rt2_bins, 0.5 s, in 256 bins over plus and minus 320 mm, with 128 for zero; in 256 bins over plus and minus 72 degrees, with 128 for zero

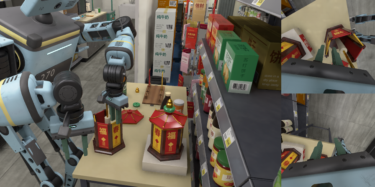R 468 -393 241, 0 0 -100, -80 -60 0, 39. L 448 -78 161, 0 0 -100, -91 42 0, 25. Base. Camera 810 -840 701, -28 85 -44, 95 32 2

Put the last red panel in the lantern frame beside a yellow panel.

0 128 128 128 128 128 128 164 125 172 136 128 127 139 197 128 128 128
